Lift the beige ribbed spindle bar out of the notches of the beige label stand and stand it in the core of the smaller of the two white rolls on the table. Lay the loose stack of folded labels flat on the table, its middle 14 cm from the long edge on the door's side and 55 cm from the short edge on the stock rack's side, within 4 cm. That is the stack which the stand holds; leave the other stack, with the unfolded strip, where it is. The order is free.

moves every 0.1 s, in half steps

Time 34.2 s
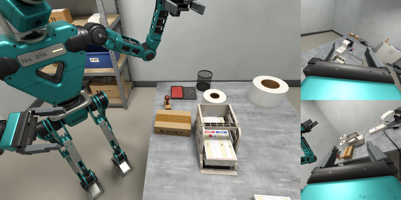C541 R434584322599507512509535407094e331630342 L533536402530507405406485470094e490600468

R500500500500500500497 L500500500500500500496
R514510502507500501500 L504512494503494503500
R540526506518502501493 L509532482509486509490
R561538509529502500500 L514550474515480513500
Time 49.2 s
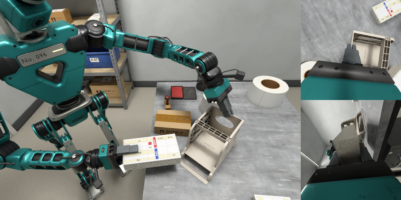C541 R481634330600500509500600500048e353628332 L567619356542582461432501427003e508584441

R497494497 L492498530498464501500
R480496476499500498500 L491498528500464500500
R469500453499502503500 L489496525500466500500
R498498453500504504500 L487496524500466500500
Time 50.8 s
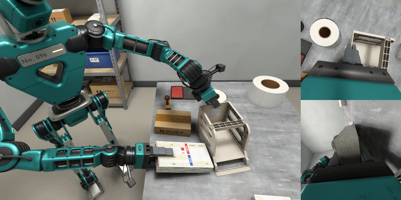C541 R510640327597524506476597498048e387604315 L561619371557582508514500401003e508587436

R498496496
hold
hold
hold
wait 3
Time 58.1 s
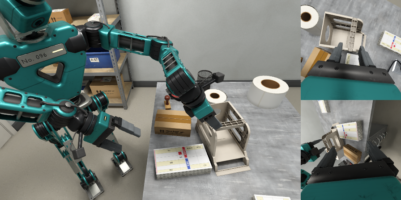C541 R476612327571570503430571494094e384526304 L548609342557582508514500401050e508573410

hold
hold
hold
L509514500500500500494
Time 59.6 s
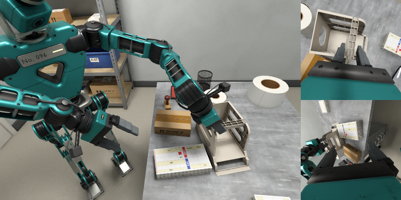C541 R475611327571571504430571494094e383525304 L554618343557582509514500401036e507576410

hold
hold
hold
hold
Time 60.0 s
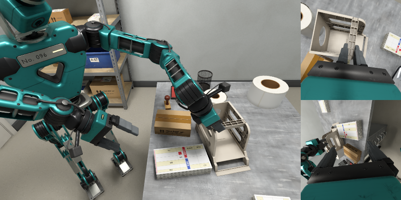C541 R475611327571571504430571494094e383525304 L554618343557582509514500401020e507576410

hold
L500496500
L500478500
L500460500
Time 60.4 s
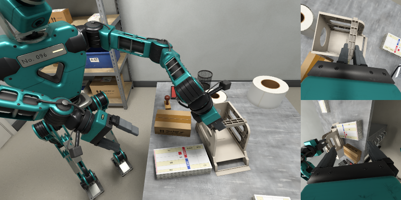C541 R475611327571571504430571494094e383525304 L554615343557582508514500401020e507575410

L500458500
L500466500
L500482500
hold
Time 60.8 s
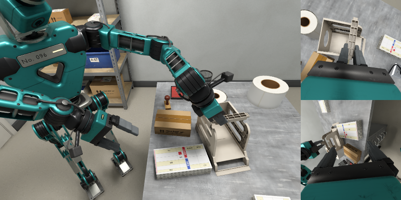C541 R475611327571571504430571494094e383525304 L554609343557582509514500401020e508572410

hold
L502490508508508503500
L503480516515516504500
L504474522519520507500
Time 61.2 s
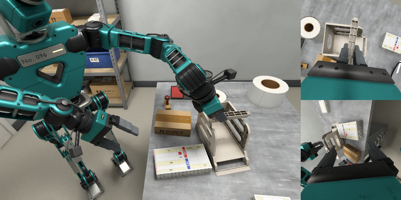C541 R475611327571571504430571494094e383525304 L555606345556583510506508401020e508571410

L505472526524524509500
L505470526524524509500
L505470526523524507500
L505470526524524509500
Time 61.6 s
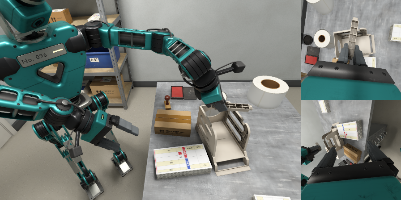C541 R475611327571571504430571494094e383525304 L556600351553584515486526404020e510566413

L505470526526524508500
L505470526526526508500
L505470526523526507500
L505472526523524507500
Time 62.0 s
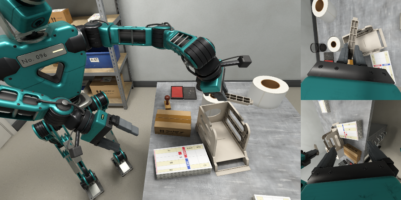C541 R475611327571571504430571494094e383525304 L557593357551583521466541415020e510562415

L505474526524524509500
L505478524524524509500
L505482524523524507500
L505484526523524507500
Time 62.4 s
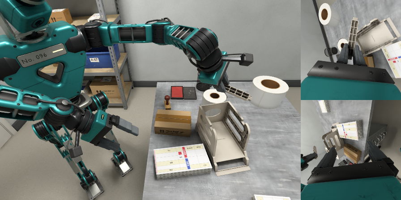C541 R475611327571571504430571494094e383525304 L558588362550582526449553432020e511558417

L507486525526524508500
L506488523526524508500
L505490524523524507500
L505494526523526507500
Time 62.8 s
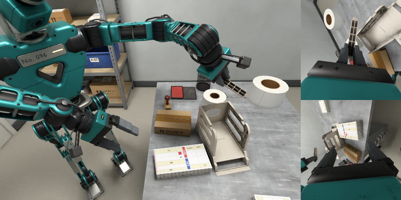C541 R475611327571571504430571494094e383525304 L559586368551580532435560454020e511556419

L507496525524526509500
L506496523524524509500e501482513
L506498522524524509500e500478515
L506500523523524507500e501486517
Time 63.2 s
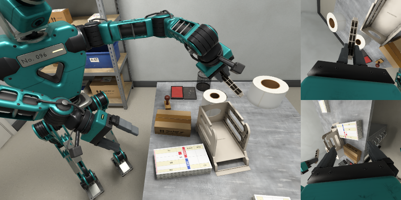C541 R475611327571571504430571494094e383525304 L561585373553577537424562480020e512553423

L506504523523524507500
L506506523524524509500
L506506523524524509500
L506508522524526509500
